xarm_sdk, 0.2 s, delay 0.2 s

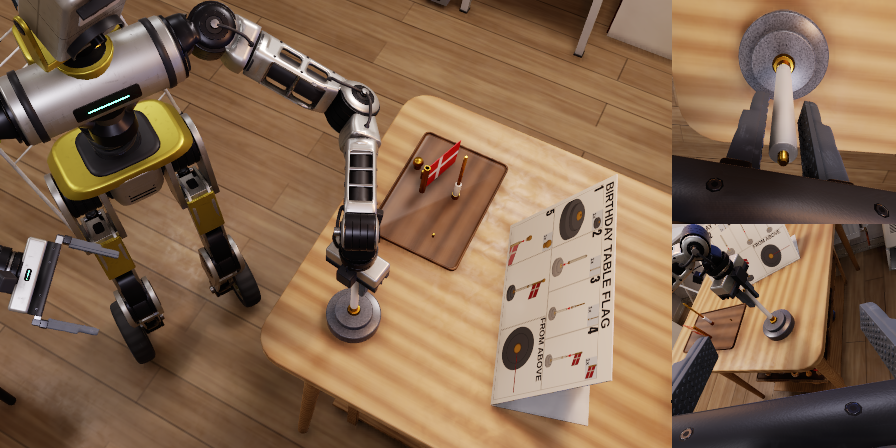R 400 -146 408, 52 75 -40, 70 -65 -30, 110. L 500 264 164, 0 0 -100, 93 38 0, 24. Camera 982 -79 1434, -42 26 -87, 51 86 1
right.set_servo_cartesian([400.2, -146.4, 407.8, -143.1, -60.0, 14.3])
right.set_gripper_position(850)
left.set_servo_cartesian([500.0, 264.4, 164.3, -180.0, 0.0, 112.2])
left.set_gripper_position(188)

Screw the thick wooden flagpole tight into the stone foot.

right.set_servo_cartesian([400.1, -146.5, 407.7, -143.1, -60.0, 14.2])
left.set_servo_cartesian([500.1, 264.2, 164.1, -180.0, 0.1, 133.1])
left.set_gripper_position(79)
